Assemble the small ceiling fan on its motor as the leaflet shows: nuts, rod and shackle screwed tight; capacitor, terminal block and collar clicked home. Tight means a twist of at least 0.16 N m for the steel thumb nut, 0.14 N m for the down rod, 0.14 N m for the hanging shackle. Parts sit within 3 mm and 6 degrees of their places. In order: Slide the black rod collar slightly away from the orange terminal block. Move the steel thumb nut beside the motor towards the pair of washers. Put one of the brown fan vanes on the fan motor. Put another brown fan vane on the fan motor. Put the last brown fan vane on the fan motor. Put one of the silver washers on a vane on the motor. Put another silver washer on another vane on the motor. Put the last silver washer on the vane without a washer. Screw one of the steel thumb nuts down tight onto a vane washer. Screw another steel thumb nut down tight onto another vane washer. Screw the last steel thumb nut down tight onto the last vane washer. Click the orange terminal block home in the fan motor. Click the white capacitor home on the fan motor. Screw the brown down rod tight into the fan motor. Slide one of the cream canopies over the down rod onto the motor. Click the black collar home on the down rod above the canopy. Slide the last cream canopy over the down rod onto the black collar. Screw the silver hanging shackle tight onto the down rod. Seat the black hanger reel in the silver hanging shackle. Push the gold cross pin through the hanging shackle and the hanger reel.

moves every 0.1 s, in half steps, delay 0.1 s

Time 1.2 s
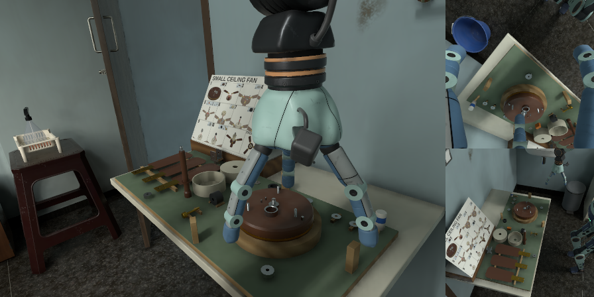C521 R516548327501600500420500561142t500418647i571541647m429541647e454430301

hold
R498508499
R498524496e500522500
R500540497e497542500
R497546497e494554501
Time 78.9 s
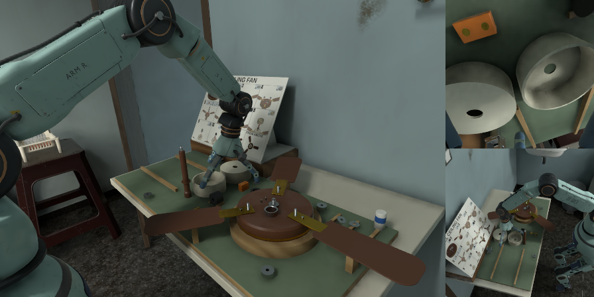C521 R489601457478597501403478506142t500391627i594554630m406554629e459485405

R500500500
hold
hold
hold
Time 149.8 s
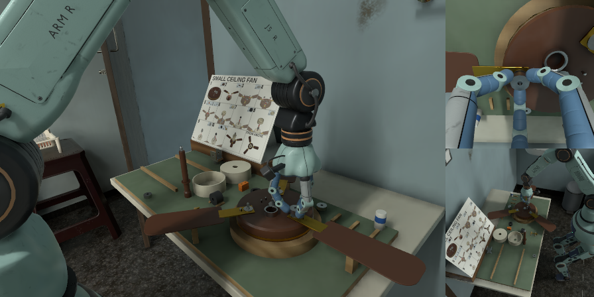C521 R531585385500600500510500599020t500482646i516509646m485509646e479458358

R500500500500608500500
R500500500500608500500
R498500499500608500500
R498500499500608500500
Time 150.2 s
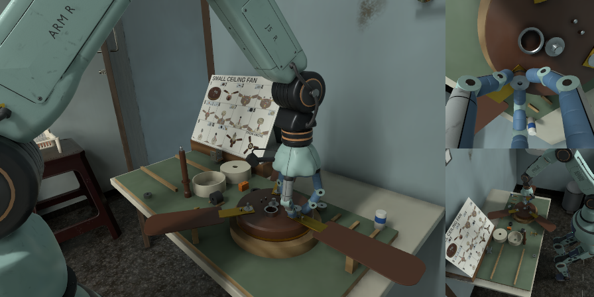C521 R531585385500600500579500561020t500482646i517509646m485509646e479458358

R500500500500608500500i489493495m508492496
R500500500500608500500
R500500500500608500500
R500500500498608499500
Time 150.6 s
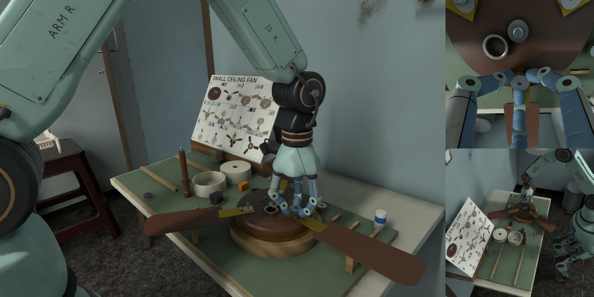C521 R531585385500600500600500495020t500482646i516509646m484509646e479458358

R500500500498608499500
R500500500500608500500
R500500500500608500500
R500500500500608500500
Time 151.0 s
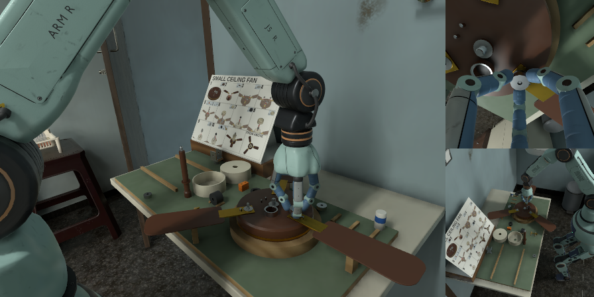C521 R531585385500600500557500418020t500482646i516509646m484508647e479458358

R500500500500608500500
R500500500498608499500
R500500500498608499500
R500500500500610500500
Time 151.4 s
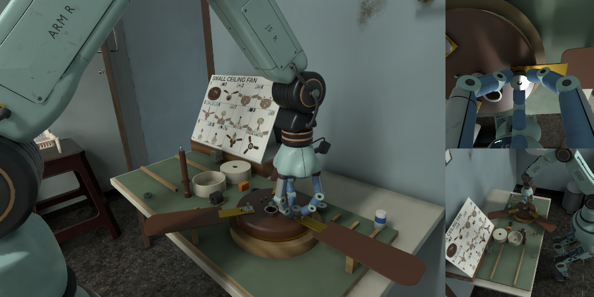C521 R531585385500600500480500402020t500482646i516509646m484508647e479458359

R500500500500608500500
R500500500498602499500
R500500500498564499500
R500500500500522500500
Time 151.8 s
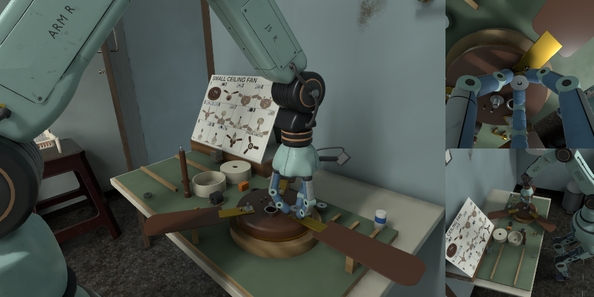C521 R531585385501600500423500436020t500481646i516509646m484508647e478458359

hold
hold
R500500500500490500500t500505498i495496498m504497498
R500500500500472500500t500499500i499500500m501500500
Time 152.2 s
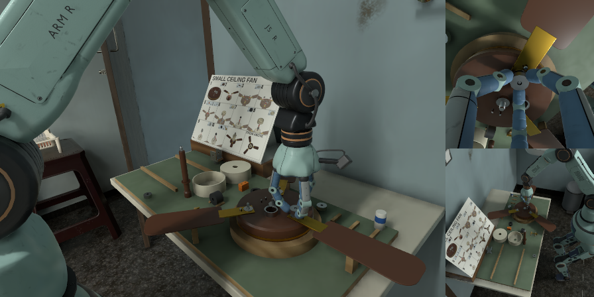C521 R531585385500600500424500435020t500481646i516509647m484508647e479458359

R500500500500438500500t500498500i502501500m498501500
R500500500502408501500t500497500i503501500m497502500
R500500500502394501500
R500500500500392500500t500498500
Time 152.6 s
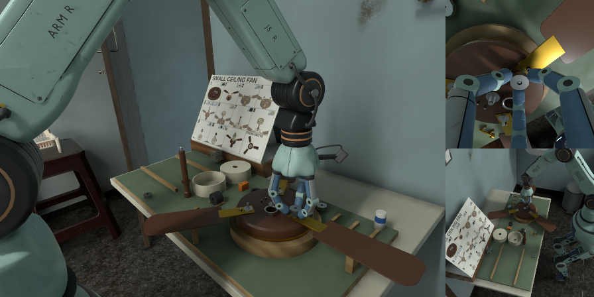C521 R531585385500600500464500407025t500479646i518510647m481509647e479458358

R500500500500390500500i501501500m499501500
R500500500500390500500m499501500
R500500500502392501500m500501500
R500500500502392501500m500501500
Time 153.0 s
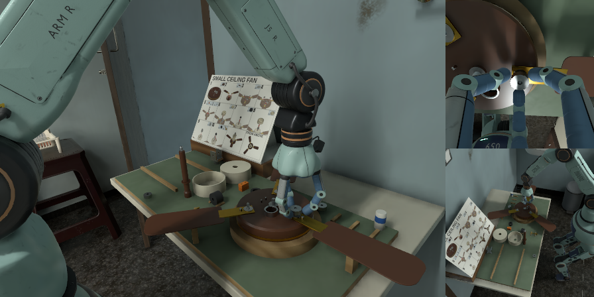C521 R531585385500600500544500410029t500477646i519511647m480510647e479458358

R501500498500392500500
R500500500500390500500
R500500500502388501500
R500500500502390501500
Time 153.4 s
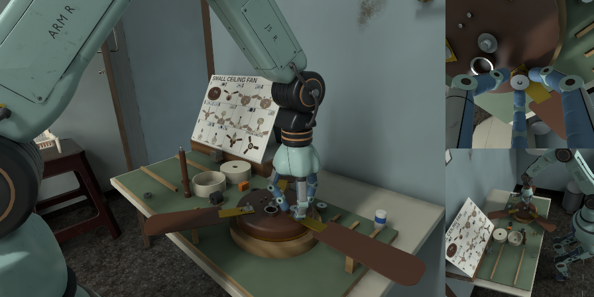C521 R531585385500600500598500481029t500477646i519511647m480511647e479458358

R500500500500392500500
R500500500500392500500
R500500500500392500500
R500500500500392500500
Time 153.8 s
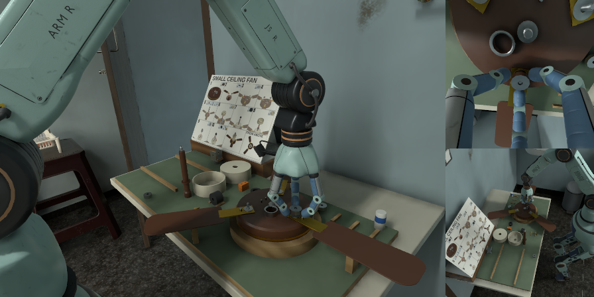C521 R531585385500600500587500550029t500477646i519511647m480511647e479458358

R500500500500390500500
R500500500502390501500
R500500500502392501500
R500500500500392500500
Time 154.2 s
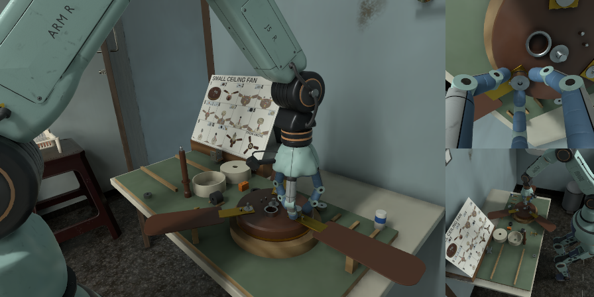C521 R531585385500600500523500597029t500477646i519511647m480511647e479458358

R500500500500390500500
R500500500500390500500
R500500500500392500500
R500500500500392500500
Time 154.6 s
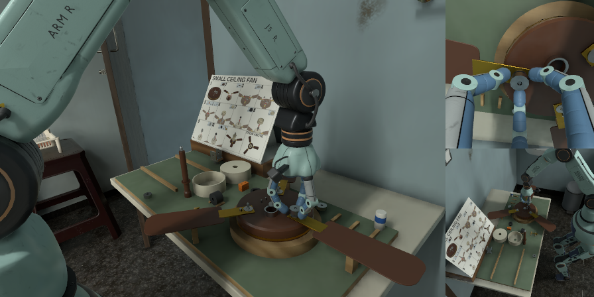C521 R531585385500600500445500583029t500477646i519511647m480511647e479458358

R500500500500390500500
R500500500500390500500
R500500500500390500500
R500500500502398501500
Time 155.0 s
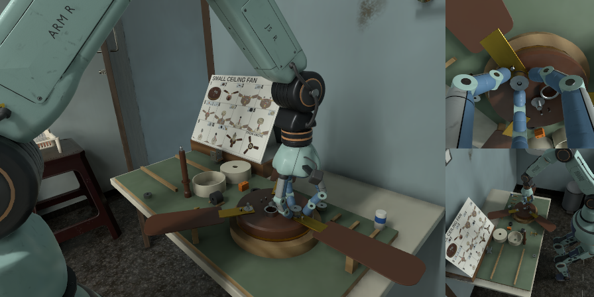C521 R531585385500600500401500517029t500477646i519511647m480511647e479458359

R500500500502436501500
R500500500500476500500
hold
hold
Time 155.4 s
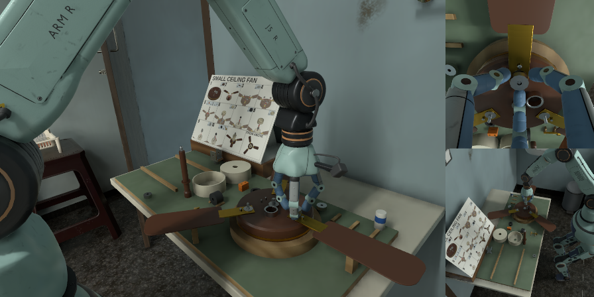C521 R531585385500600500403500478029t500477646i519511647m480511647e479458359

R502500501500502500500t500505500i495497500m505497500
R502500501500506500500
R500500500500510500500t500505500m505497500
R500500500500518500500t500501500i498499499m502499499
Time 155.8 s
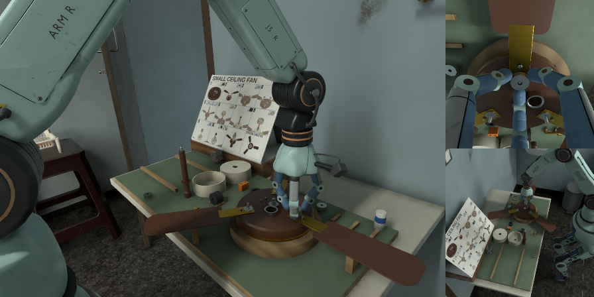C521 R531585385500600500402500482022t500481647i517510648m483509648e479458359

R500500500500552500500t500504498i494497497m506497497
R500502500500590500500t500507497i489495495m510494495
R500500500498606499500m509494495
R500500500498608499500t500507497i489495495m509494495
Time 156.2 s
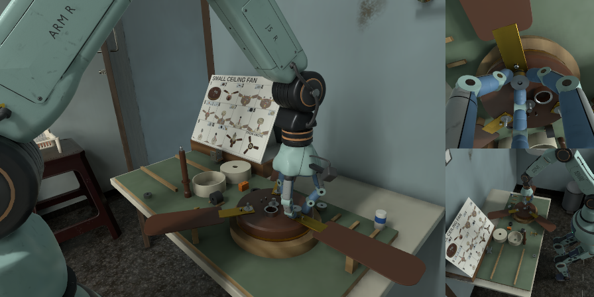C521 R531585385500600500404500528021t500482647i516509647m485509647e479459359

R500500500500610500500t500508496i488494494m510493494
R500500500500610500500
R500500500500610500500
R500498500498610499500
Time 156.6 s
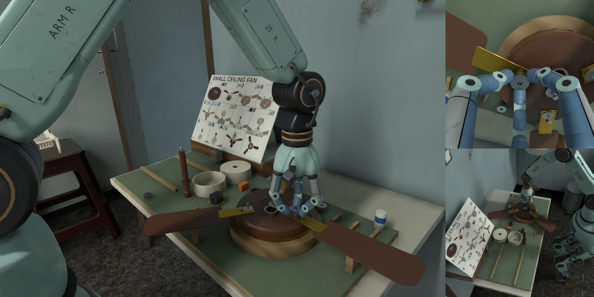C521 R531585385500600500465500594020t500482646i516509647m485509646e479459359

R500498500498608499500m510494495
R500500500500610500500
R500498500500610500500
R500498500500612500500
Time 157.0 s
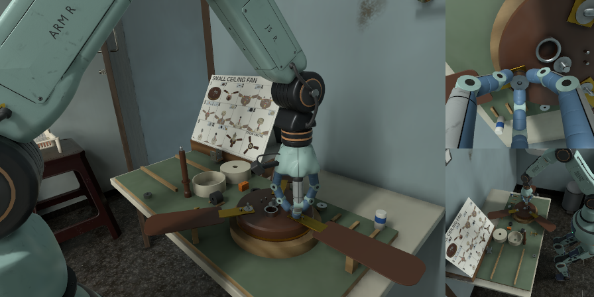C521 R531585385500600500535500594020t500482646i516509647m485509646e479459359

R500498500500608500500
R500498500500610500500
R500500500498610499500
R500498500498610499500
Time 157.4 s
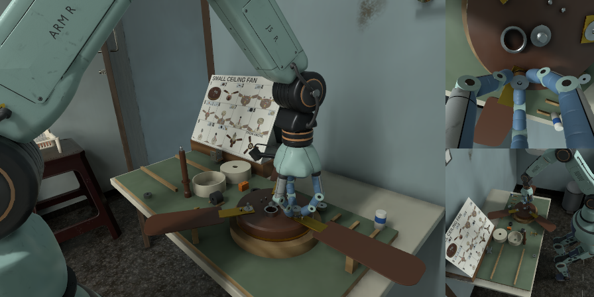C521 R531585385500600500592500538020t500481646i516509647m485509646e479459359

R500498500500610500500
R500498500500610500500
R500498500498610499500
R500498500498610499500
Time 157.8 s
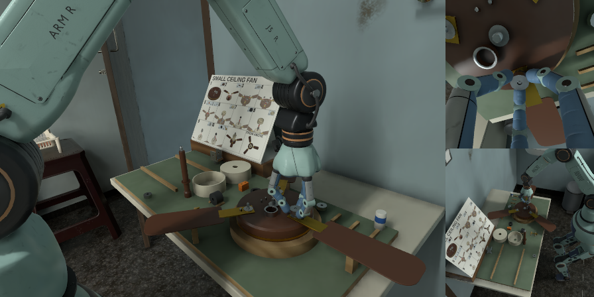C521 R531585385500600500586500449020t500481646i516509647m485509646e479459359

R500498500500610500500
R500498500500610500500
R500498500498612499500
R500498500498610499500
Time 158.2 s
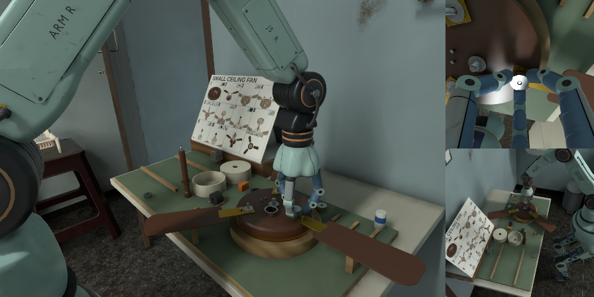C521 R531585385500600500531500405020t500481646i516509647m485509646e479459359

R500498500498608499500t500509496i489493494m510493495
R500498500500610500500
R500500500500610500500t500508497i489495495m508493496
R500498500498602499500t500509496i488494494m509492494
